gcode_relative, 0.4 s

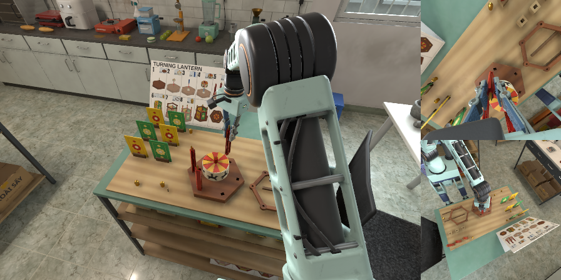R 560 223 189, 0 1 -100, -51 -86 -1, 17. Base. Camera -1 155 720, 68 17 -71, 25 -97 0

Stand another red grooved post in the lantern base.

G91 G1 X-8.7 Y64.6 Z-12.9 A0.1 B0.2 C-24.5 S8.5
